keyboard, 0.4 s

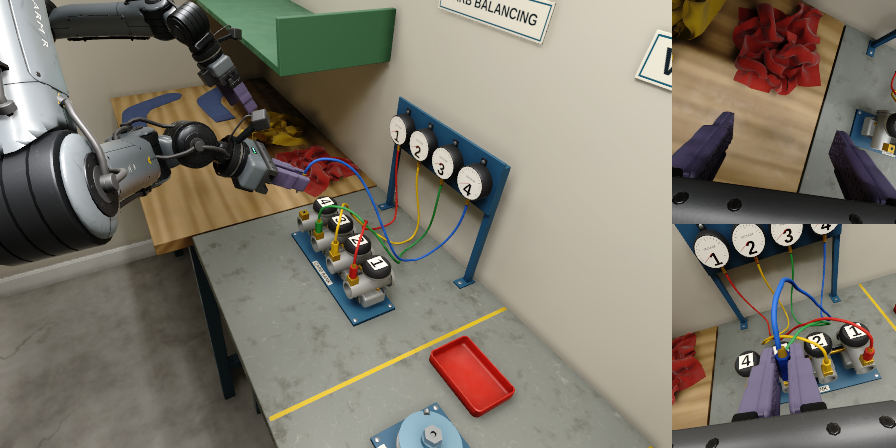R -52 432 667, 78 51 36, 39 6 -92, 14. L -218 437 1017, 44 89 12, 57 -18 -80, 94. Base. Camera 1506, 3 63 78, 100 -4 0

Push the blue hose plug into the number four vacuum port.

R> a4 f44 w68 i4 q3 l14 x14
